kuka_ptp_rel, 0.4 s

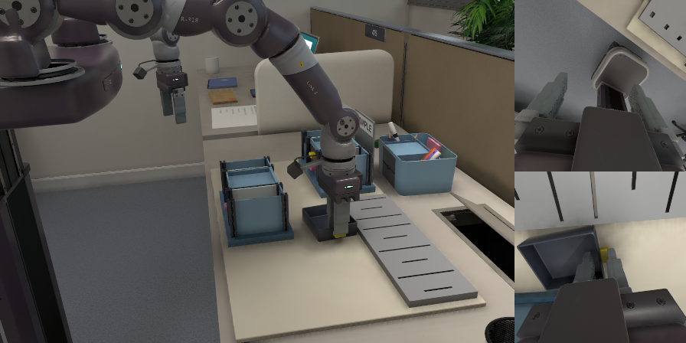R joints -4 95 -8 58 0 35 -1, 563 -151 43, 0 0 -100, 10 -100 0, 22. L joints 40 29 40 119 -1 -7 -19, 241 340 176, -1 -1 -100, 34 -94 0, 94. Torso joints 837. Base. Camera 289 -984 534, 12 91 -39, 99 -16 -5

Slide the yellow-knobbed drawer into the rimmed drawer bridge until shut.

R: PTP_REL {A1 -0.01, A2 0.15, A3 -0.09, A4 -0.24, A5 -0.08, A6 0.28, A7 0.08}
R: GRIP(0.0)
